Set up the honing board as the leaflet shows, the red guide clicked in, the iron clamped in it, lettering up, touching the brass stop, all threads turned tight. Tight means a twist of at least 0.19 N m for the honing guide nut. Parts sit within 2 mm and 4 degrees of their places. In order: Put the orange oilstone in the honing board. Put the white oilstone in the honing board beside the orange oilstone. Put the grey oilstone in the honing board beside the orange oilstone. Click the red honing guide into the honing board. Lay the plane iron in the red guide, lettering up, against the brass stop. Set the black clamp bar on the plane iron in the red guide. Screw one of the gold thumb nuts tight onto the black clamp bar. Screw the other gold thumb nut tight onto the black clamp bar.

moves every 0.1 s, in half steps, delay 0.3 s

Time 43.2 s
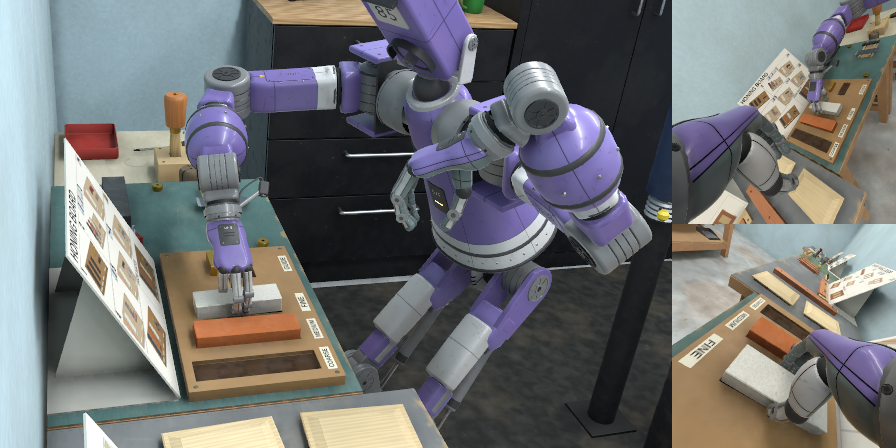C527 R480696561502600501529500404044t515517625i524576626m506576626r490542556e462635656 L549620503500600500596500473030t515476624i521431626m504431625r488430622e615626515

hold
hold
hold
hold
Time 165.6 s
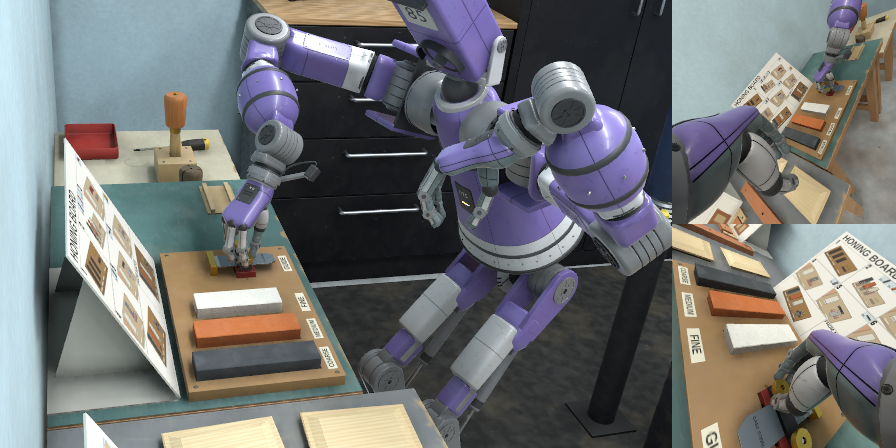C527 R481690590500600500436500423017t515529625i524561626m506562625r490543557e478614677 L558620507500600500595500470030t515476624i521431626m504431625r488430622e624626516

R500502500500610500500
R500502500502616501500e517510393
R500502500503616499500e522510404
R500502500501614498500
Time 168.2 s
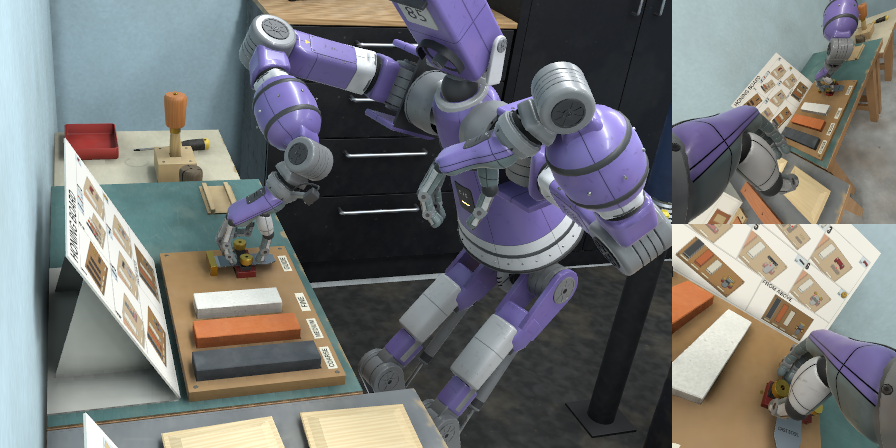C527 R481690590499600500403500475034t515522625i523571625m506571625r490540565e481608656 L558620507500600500595500470030t515476624i521431626m504431625r488430622e625626516

R497502501498416499500e495522567
R496498499498430499500e497524547
R497502501499436497500e497522532
R497500501500440500500e499512519
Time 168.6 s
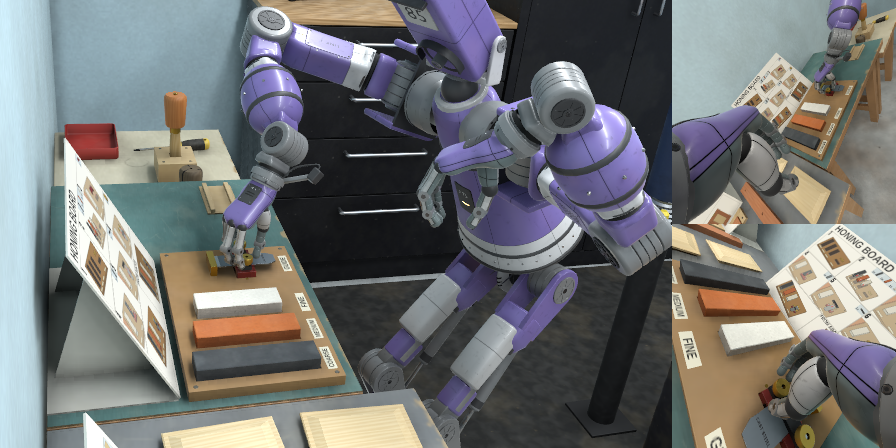C527 R481690590499600501445500417034t515522625i523571625m506571625r490540566e479609675 L558620507500600500595500470030t515476624i521431626m504431625r488430622e624626516

R498500499500440500500e497524512
R498500499500438500500e494544513
R498500499498434499500
R499502502500428500500
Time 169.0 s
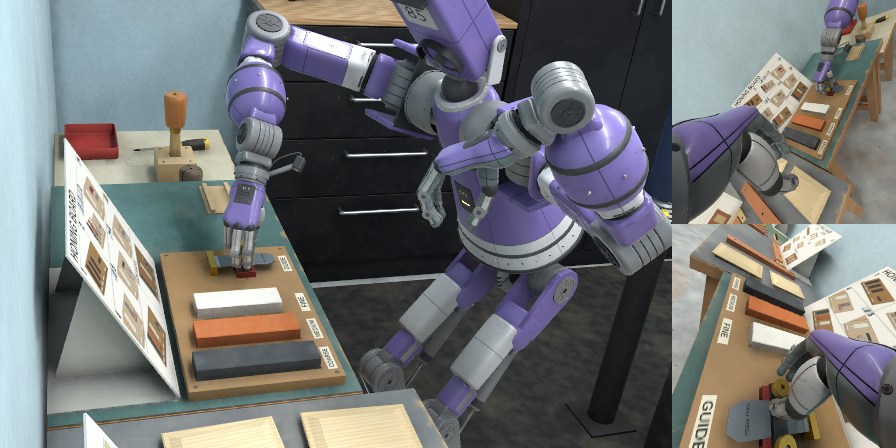C527 R481691590499600501492501400034t515522625i523571625m506571625r490540566e478613682 L558620507500600500595500470030t515476624i521431626m504431625r488430622e624626516

R500500500500416500500
R501500498500404500500
R501500498500394500500e497540427
R500500500500388500500
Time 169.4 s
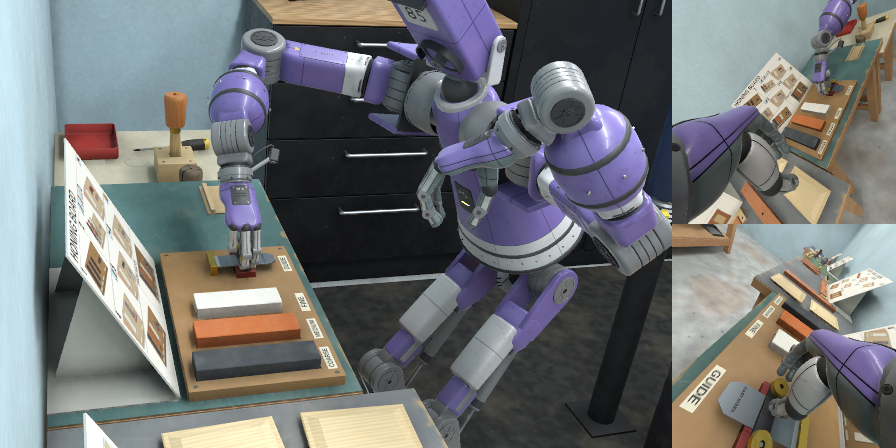C527 R480690590499600500534501406034t515522625i523571625m506571625r490540566e477622683 L558620507500600500595500470030t515476624i521431626m504431625r488430622e624626516

R500500500500384500500e506516388
R501502498502386501500
R501500498502384501500e525494382
R500500500503384502500
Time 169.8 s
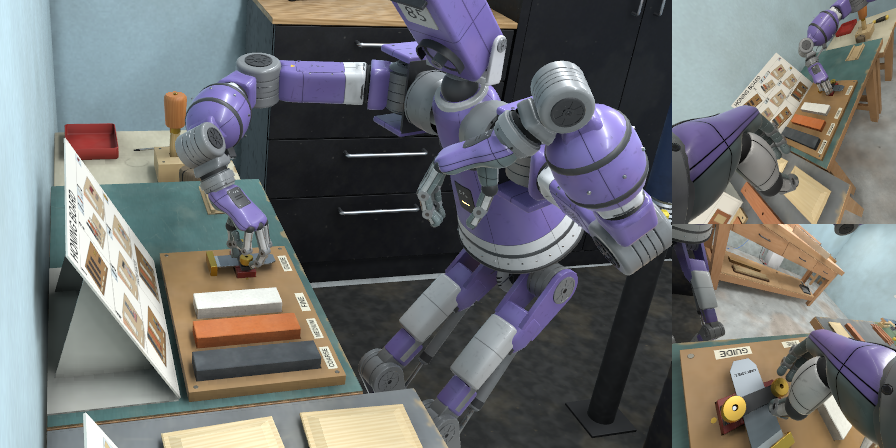C527 R481690590500600499593500463034t515522625i523571625m506571625r490540566e477631665 L558620507500600500595500470030t515476624i521431626m504431625r488430622e624626516

R497500501502386504500e535486403
R500502500502384504500
R497498501502384504500
R497500501502386504500e523476455
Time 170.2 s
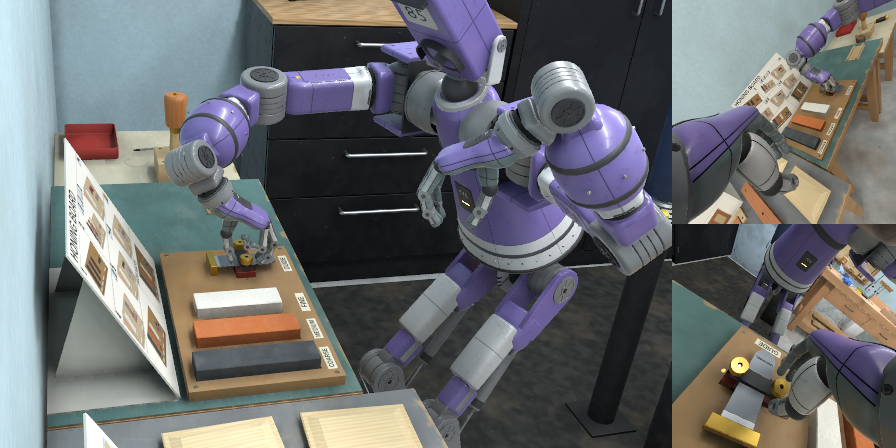C527 R481690590501600499595499532034t515522625i523571625m506571625r490540566e481631648 L558620507500600500595500470030t515476624i521431626m504431625r488430622e625626516

R497500501502390504500
R497498501502424504500
R498498499501470503500
R497500501
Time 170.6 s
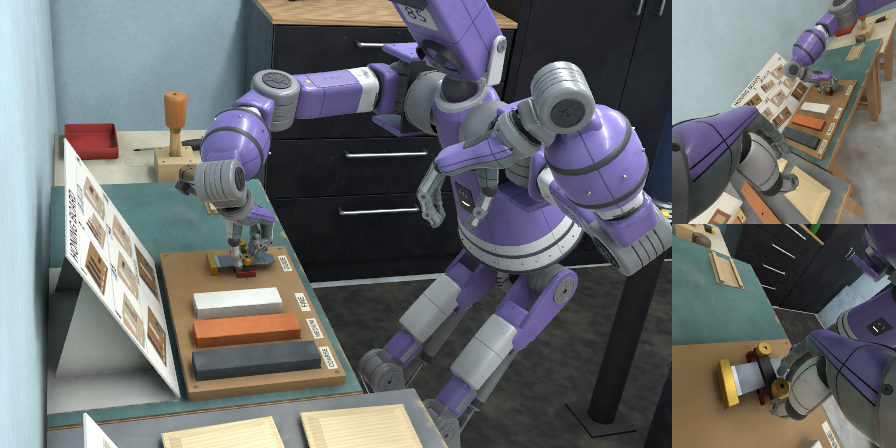C527 R481691590501600500533500594034t515522625i523571625m506571625r490540566e487627634 L558620507500600500595500470030t515476624i521431626m504431625r488430622e624626516

hold
Rt500504500i500499500m501498500
Rt500507500i500493500m501492500
Ri500489500m500490500
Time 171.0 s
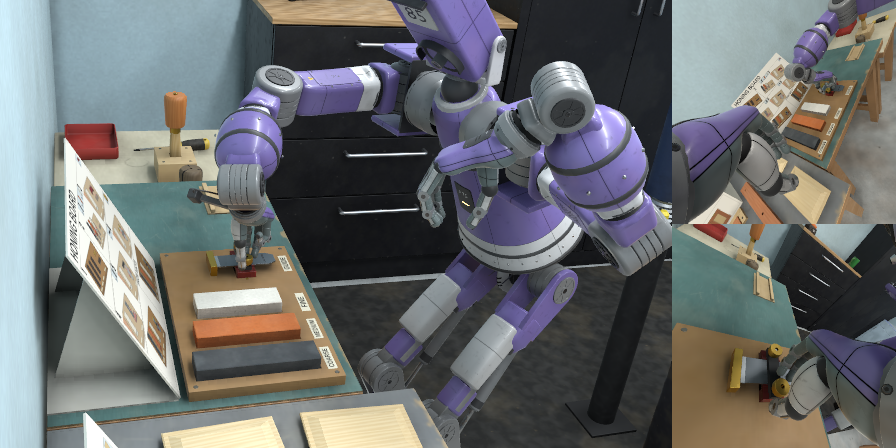C527 R481690590500600500520500598034t515522625i523571625m506571625r490540566e488626634 L558620507500600500595500470030t515476624i521431626m504431625r488430622e624626516

Rt500506500i500496500m500495500
Rt500505500i500495500m500499500
Rt500504499i500499500m500497499
Rt500507497i500496499m500495498r500500497
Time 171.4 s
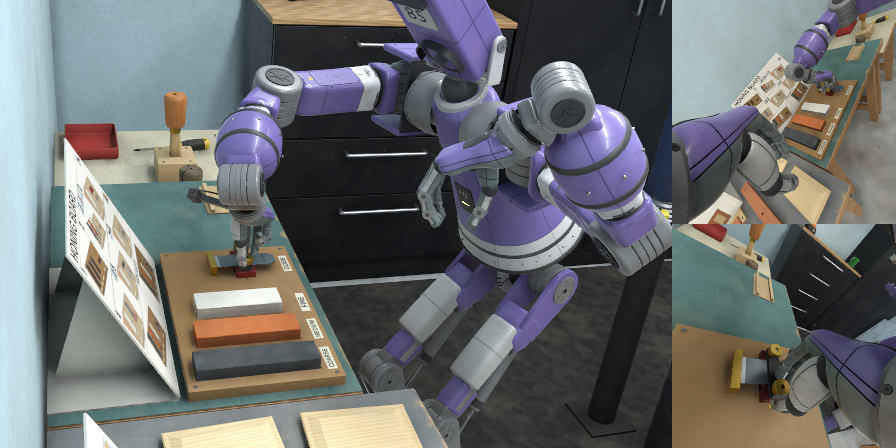C527 R481690590500600500520500598021t515528625i523564626m506564626r490540566e487626634 L558620507500600500595500470030t515476624i521431626m504431625r488430622e624626516

R500502500500512500500t500506498i500497499
R500504500500532500500t500508498i499495499m499494498r500500497
R500502500500564500500r500500497
R500502500500592500500t501508498r500500497e490514518
R500502500500606500500t502509498m500494498r500500497
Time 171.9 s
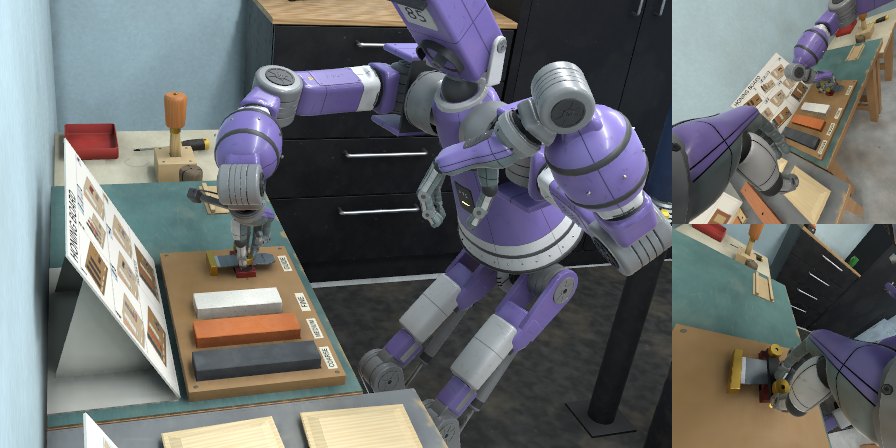C527 R481691590500600500526500597019t515529624i524563626m507564626r490540563e487627634 L558620507500600500595500470030t515476624i521431626m504431625r488430622e624626516

R500502500500612500500r500501498
R500502500498614499500r500501498e467508572
R498502499498612499500
R498500499498612499500r500501499
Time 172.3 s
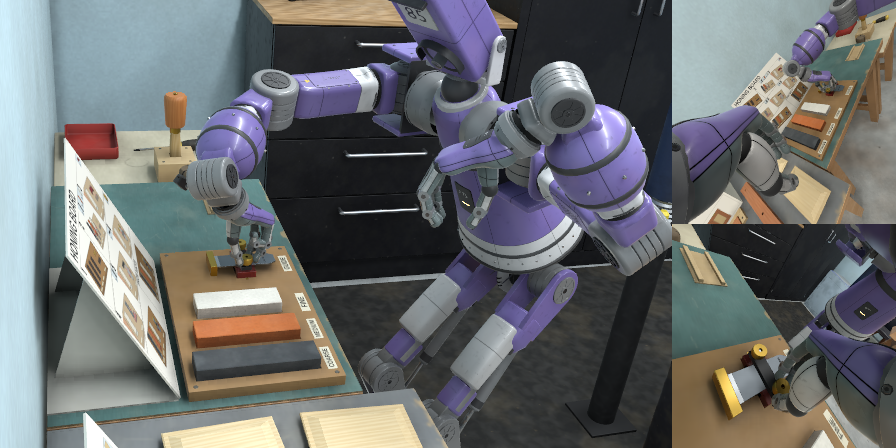C527 R481691590499600500578500562018t514530624i524563626m506563625r490540560e484630640 L558620507500600500595500470030t515476624i521431626m504431625r488430622e624626516

R499500502498608499500e474496608
R499500502499606502500
R500500500499604502500
R500500500497594501500e495482589
